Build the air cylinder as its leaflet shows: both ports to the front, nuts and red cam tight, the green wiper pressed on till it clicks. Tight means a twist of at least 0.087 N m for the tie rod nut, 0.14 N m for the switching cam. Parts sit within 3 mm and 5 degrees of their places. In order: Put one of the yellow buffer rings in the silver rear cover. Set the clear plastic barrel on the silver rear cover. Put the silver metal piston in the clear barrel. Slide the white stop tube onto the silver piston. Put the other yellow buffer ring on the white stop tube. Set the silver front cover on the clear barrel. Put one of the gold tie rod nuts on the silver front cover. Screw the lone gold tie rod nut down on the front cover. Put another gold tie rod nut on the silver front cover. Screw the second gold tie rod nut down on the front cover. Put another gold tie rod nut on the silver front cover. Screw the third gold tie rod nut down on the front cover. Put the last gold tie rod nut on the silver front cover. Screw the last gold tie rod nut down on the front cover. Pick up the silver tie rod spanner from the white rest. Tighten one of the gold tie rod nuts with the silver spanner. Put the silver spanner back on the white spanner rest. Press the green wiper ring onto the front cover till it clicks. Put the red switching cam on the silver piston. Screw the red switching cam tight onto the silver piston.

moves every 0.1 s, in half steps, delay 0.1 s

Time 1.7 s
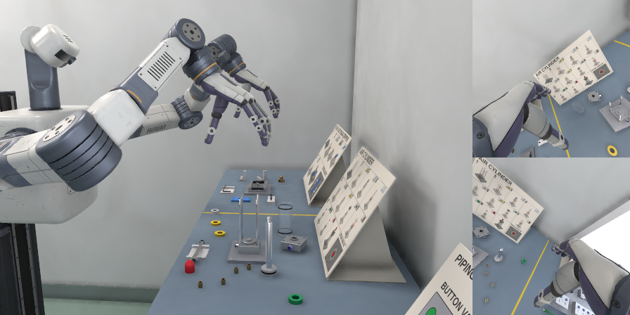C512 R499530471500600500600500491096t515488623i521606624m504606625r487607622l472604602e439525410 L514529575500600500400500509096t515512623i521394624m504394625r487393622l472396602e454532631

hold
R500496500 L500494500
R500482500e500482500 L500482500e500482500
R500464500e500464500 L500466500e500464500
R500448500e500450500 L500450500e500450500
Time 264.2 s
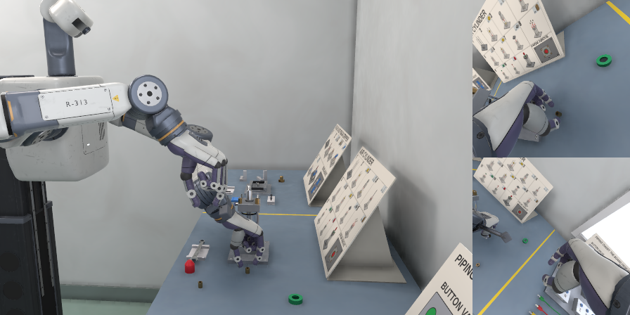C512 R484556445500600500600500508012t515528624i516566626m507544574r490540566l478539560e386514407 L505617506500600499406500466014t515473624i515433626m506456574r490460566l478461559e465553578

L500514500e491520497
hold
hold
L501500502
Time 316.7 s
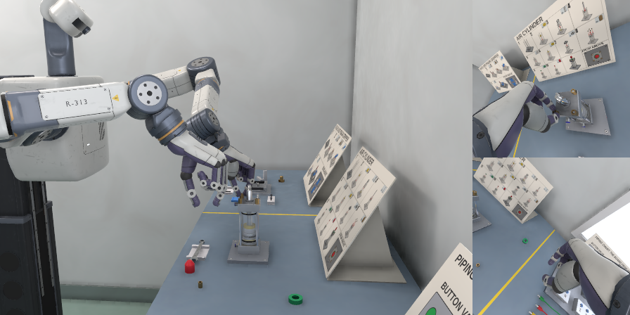C512 R484556445500600500600500509012t515528624i516566626m507544574r490540566l478539560e386514407 L502580542500600501402500480000t518464624i516443625m507456565r490459557l478459552e471499616

L500498500498586501500
L499500498498556501500m500499499r499499499l500499499e488500547
L501500497497528499500
hold
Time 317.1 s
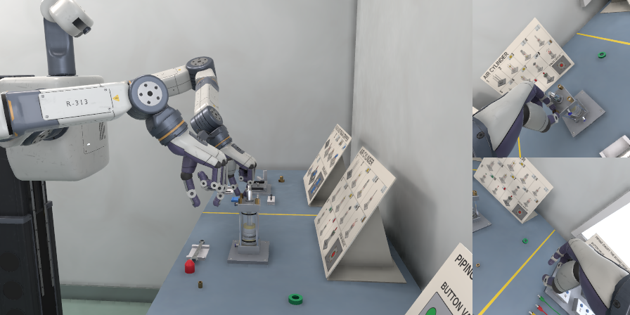C512 R484556446500600500600500509012t515528624i516566626m507544574r490540566l478539560e386514407 L502580542500600501405500531000t518463624i516443625m507455563r490458556l478458551e469498626

Lt496494498i501509496r500499500
Lt497497499i501505498
Lt498496499i501506498m500501501r500500501l501500501
Lt499498499i500503499
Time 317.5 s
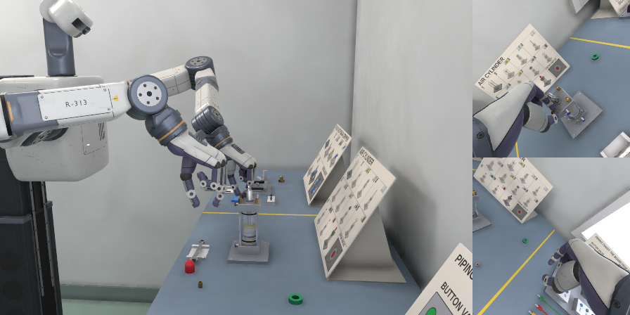C512 R484556445500600500600500508012t515528624i516566626m507544574r490540566l478539560e386514407 L502580542500600500406501533000t516464624i516443625m507455563r490457556l478458551e469498627

Lt500499500i499500500m500499500r500500499l499500500
Lt500501500i500498500m500499499r500500499l500500499
Lt500503500i500497500
hold
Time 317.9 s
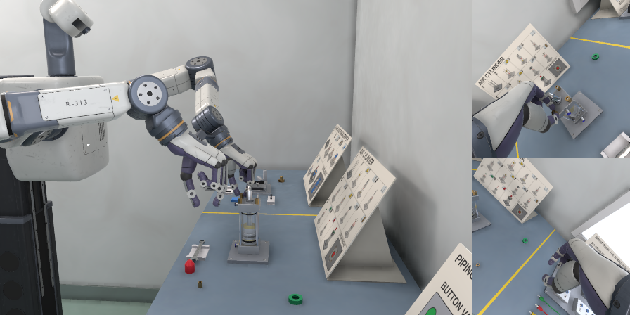C512 R484556445500600500600500509012t515528624i516566626m507544574r490540566l478539560e386514407 L502580542500600500405501533003t516465624i516441625m507454563r490457556l478458551e469498627

hold
L500500500t500501500i500498500m500500502r500501502l500502502
Lt499502500i499497500m500503505r500501503l501503503
Lm500503506r500502507l500501504
Lm499500505r500501506l501501503
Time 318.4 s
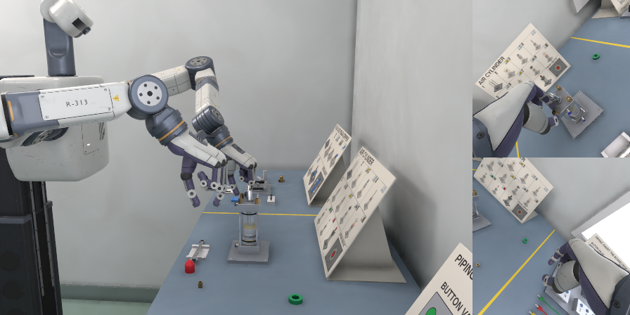C512 R484556445500600500600500509012t515528624i516566626m507544574r490540566l478539560e386514407 L502580542500600500405500532006t516468624i516437625m507457566r490459558l478460553e469498627

Lm499500504
Lr500500502l500499503
Lm500500502r500500502l500499503
Lt500501500m500500502r500500502
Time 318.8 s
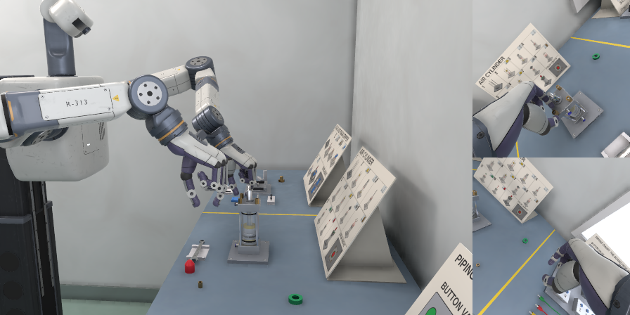C512 R484556445500600500600500509012t515528624i516566626m507544574r490540566l478539560e386514407 L502580542500600500405500532007t515469624i515436625m506457571r490460564l479461556e469498627

Lm500500502
Lm500500502r500500501l500501501
L500502500m500499502
hold
Ll501500501
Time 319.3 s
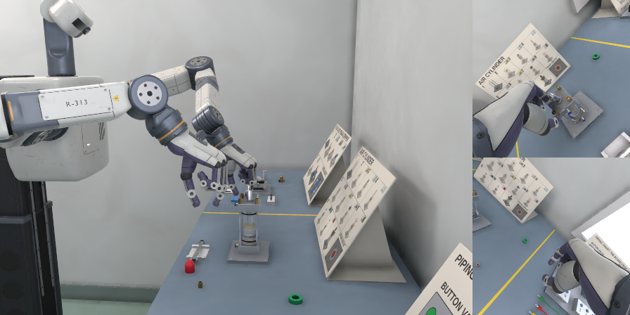C512 R484556445500600500600500509012t515528624i516566626m507544574r490540566l478539560e386514407 L502580542500600500405500532008t515470624i515436625m506457574r490460566l478461559e469499627

hold
hold
L500500500503498501500
L500500500503492501500
L500500500501482502500
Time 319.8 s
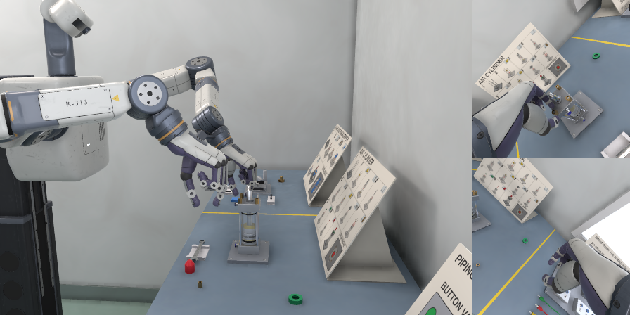C512 R484556445500600500600500509012t515528624i516566626m507544574r490540566l478539560e386514407 L502580542500600500405500532009t515470624i515436625m506456574r490460566l479461560e469499627

L499500498500468500500
L499502498500438500500e512500446
L501500497500410500500
L501500497500392500500e516506405
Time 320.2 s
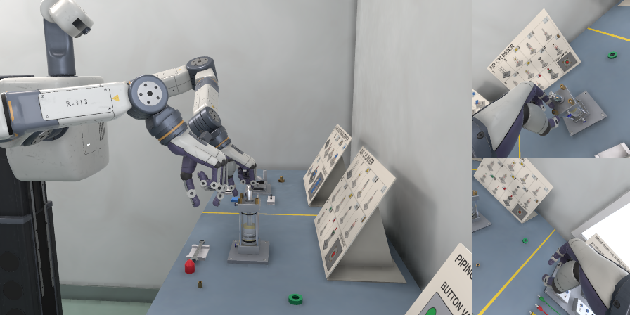C512 R484556446500600500600500509012t515528624i516566626m507544574r490540566l478539560e386514407 L502581542500600500400500504009t515470624i515436625m506456574r490460566l479461560e470499622

L502500499502388499500
L500500500502388499500e510520407
L499502503503388501500
L498500501503388501500
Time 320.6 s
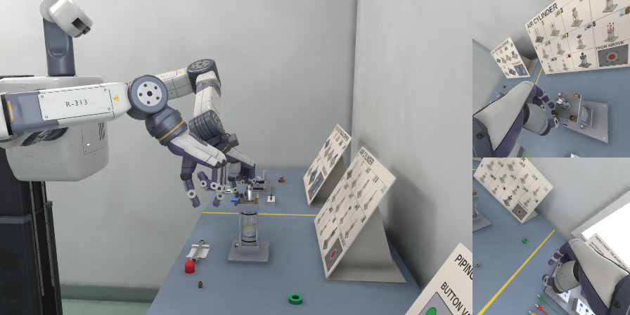C512 R484556445500600500600500509012t515528624i516566626m507544574r490540566l478539560e386514407 L502580542500600500429500430009t515470624i515436625m506456574r490460566l479461560e473502601

L498502501503388501500e502540434
L500500500500388500500e498528439
L500500500500392500500
L500498500500416500500e503544472
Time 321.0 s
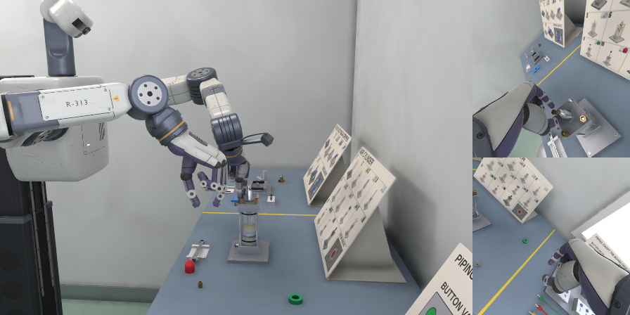C512 R484556445500600500600500508012t515528624i516566626m507544574r490540566l478539560e386514407 L502580542500600500495500400009t515470624i515436625m506456574r490460566l479461560e473509590

L498500501501444502500t500497500i500504500
L498502501500470500500e499506488
L498502501500486500500i501504500e494470480
Lt500497500i501504500
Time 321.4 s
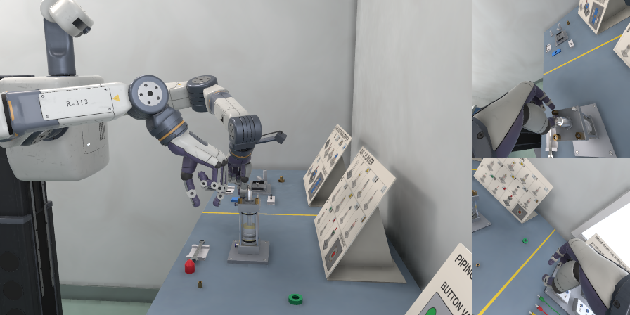C512 R484556446500600500600500509012t515528624i516566626m507544574r490540566l478539560e386514407 L502581542500600500522501402004t515467624i516440625m506456574r490460566l479461560e473511587

L500498500500506500500
L500500500500518500500t500497500e502504511
L501500502500534500500t500499501i499500500
L501500502500564500500t500498499i500505498m500500499l500500499
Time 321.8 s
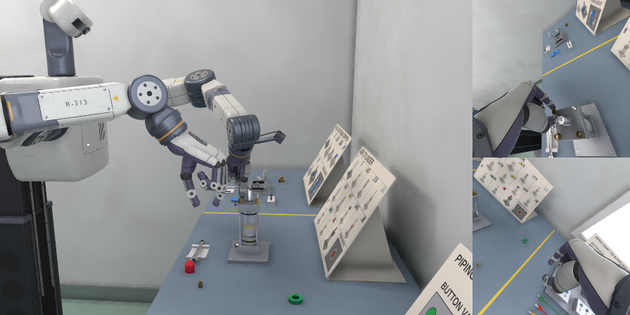C512 R484556445500600500600500509012t515528624i516566626m507544574r490540566l478539560e386514407 L502581542500600501512501401002t515466624i516442626m506456574r490460566l479461560e473510588

L501500502500592500500t501493497i501509497m500500497r500500497l500500498
L498500501500608500500t501491497i502510497l500500497e499460546
L498498501500612500500t501490497i502509497m500500497r500500497
L500498500500612500500t500491497m500500497r500500497l501499498
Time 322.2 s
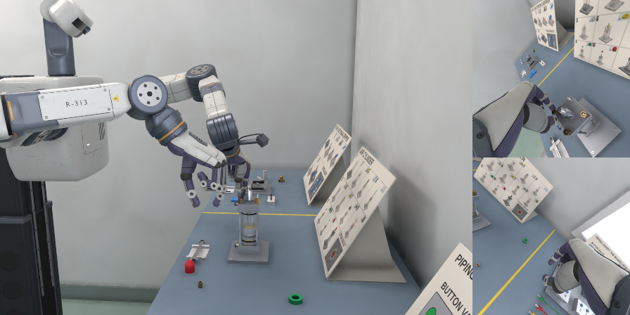C512 R484556445500600500600500509012t515528624i516566626m507544574r490540566l478539560e386514407 L502581543500600501449501414000t517464624i516444625m506456571r490460563l479461557e473503596

L502498499498612501500t498491497i501510496m500500497r500500497l501499498
L502498499498612501500m500500497r500500497l501499498
L500498500498612501500m500500497r500500497l500500498
L500498500499612498500e485488596
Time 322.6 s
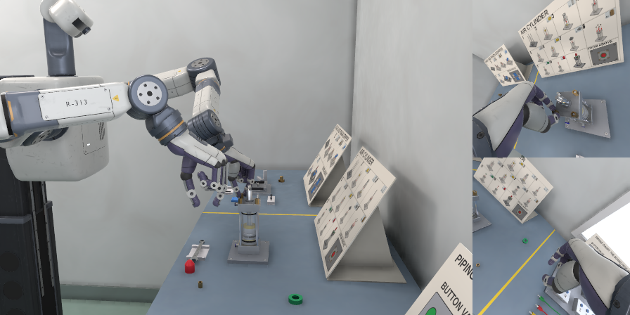C512 R484556446500600500600500509012t515528624i516566626m507544574r490540566l478539560e386514407 L502581543499600501405500470000t518464624i516443625m507456567r490460560l479460554e472500611

L499498498500610500500t496491497m500500497r500499497l500500498
L499498498500586500500
L500500500498556501500t497494498i502509497e489500548
Lt499498499i500503499m500500501r500500501l500500501
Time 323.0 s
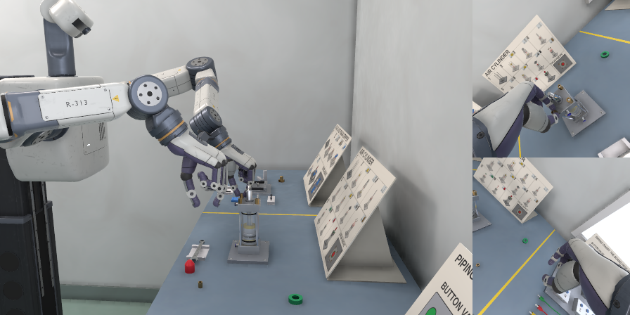C512 R484556445500600500600500508012t515528624i516566626m507544574r490540566l478539560e385514407 L502580542500600501403500525000t517464623i516443625m507456565r490459557l479460552e470499623

L501500502498504501500t501502500i500499500
L500500500500484500500t501503500i499496500r500501501
L500500500500466500500t501504500m500500501
L500500500500436500500t500502500e512500446
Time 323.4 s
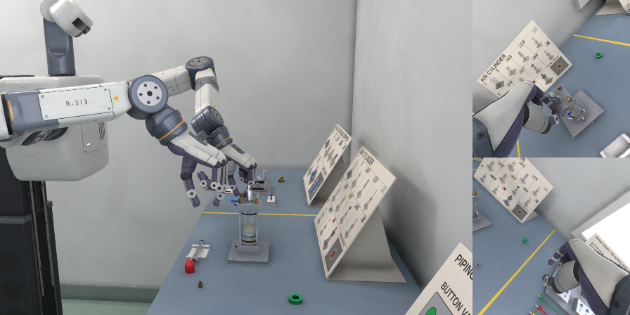C512 R484556446500600500600500509012t515528624i516566626m507544574r490540566l478539560e386514407 L502580542500600501403500526003t518466624i516441625m507456566r490460558l478460553e469499625

L502502499500408500500t499501500i500497500m500500502r500500502l500500502
L501500497500392500500t498501500m500499503r500501503e516508405
L502500499502388499500t498502501m500499504r500499504
L500500500503388501500t498502501m500500502r500499504l500500502e510522410
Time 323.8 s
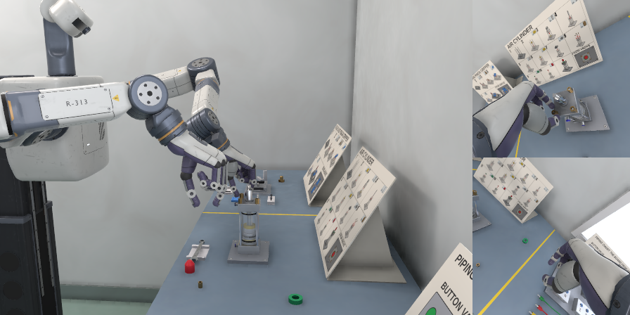C512 R484556445500600500600500508012t515528624i516566626m507544574r490540566l478539560e386514407 L502580542500600500408500460008t517469624i516437625m507455569r491460561l478460555e472500609

L498502501503386501500m499500502
L498500501501388502500i499499500m499500502l500500502e504530423
L498500501502388499500r499500502l500500502
L500500500502388499500m500500502e498528439
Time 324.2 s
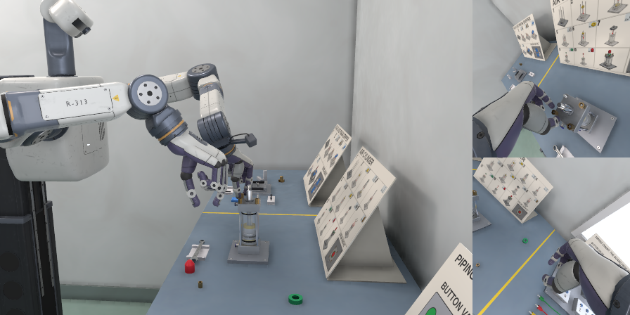C512 R484555445500600500600500509012t515528624i516566626m507544574r490540566l478539560e386514407 L502580542500600500459500409010t515470624i515436625m506455572r490459565l478460558e473506595

L498502501503392501500l501501502
L500500500501414502500m500501501r500500501
L498500501500444500500t499495500i500504500m500501502e502534489
L497500499500472500500m500501501e497502492
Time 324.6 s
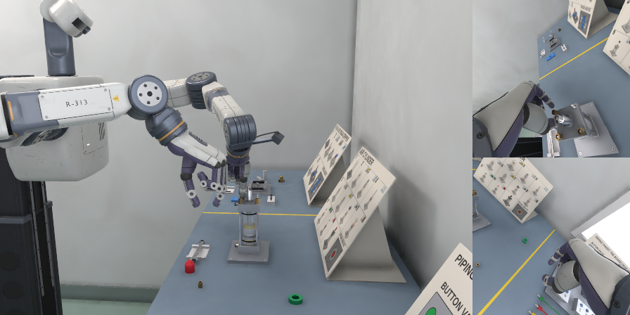C512 R484556445500600500600500509012t515528624i516566626m507544574r490540566l478539560e386514407 L502580542500600501516501401008t515469625i515437625m506456574r490460566l479461559e473512588

L498502501500486500500t500495500i501504500e494478487
L500498500500496500500t500496500i500504500
L500498500500504500500t500499499i500501500
L500500500500518500500t501495498i501503499m500500499r500500499l500500499e502504511
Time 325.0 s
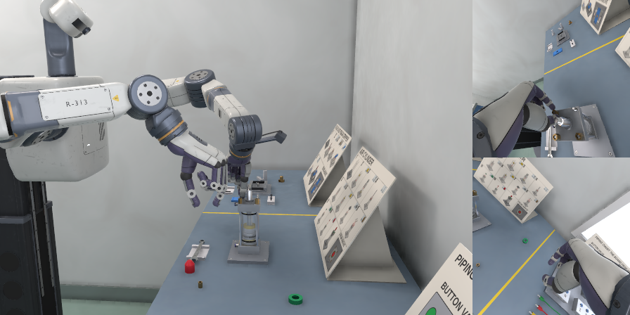C512 R484556445500600500600500508012t515528624i516566626m507544574r490540566l478539560e386514407 L501580542500600501522501402001t515465625i516441625m506457574r490460566l479461560e473509586

L501502502500534500500t501491497i501507497m500500497r500500497l500500497
L499502503500564500500t501489497i501509497
L501500502500590500500m500500497r500500497l501500497
L501498502500608500500m500500497r500500497
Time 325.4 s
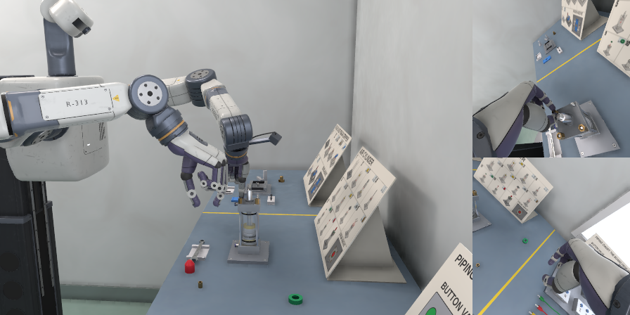C512 R484556445500600500600500509012t515528624i516566626m507544574r490540566l478539560e386514407 L502581542500600501484501401000t516464624i516443625m506456571r490460563l479461556e473507590

L501500502498612501500m500500497r500500497l501499498
L501500502498612501500t498490497m500500497r500500497l500499498
L501500502500614500500m500500497r500500497l500500498
L501500502500612500500m500500497l500500498
